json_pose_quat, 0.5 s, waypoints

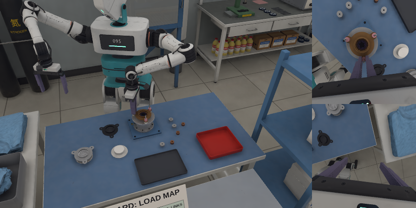R 395 -321 226, 0 0 -100, 0 -100 0, 128. L 393 131 118, 0 0 -100, 100 -8 0, 14. Base. Camera 1463 395 1068, -77 -10 -63, -13 99 0
{"right": {"position": [0.395, -0.321, 0.226], "rotation": [0.000, -1.000, 0.000, 0.000], "gripper": 0.128}, "left": {"position": [0.393, 0.131, 0.118], "rotation": [0.000, 0.736, 0.677, 0.000], "gripper": 0.014}, "base": [0.000, 0.000, 0.000]}

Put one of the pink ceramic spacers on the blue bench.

{"left": {"position": [0.385, 0.155, 0.177], "rotation": [0.001, 0.736, 0.677, 0.000], "gripper": 0.000}}
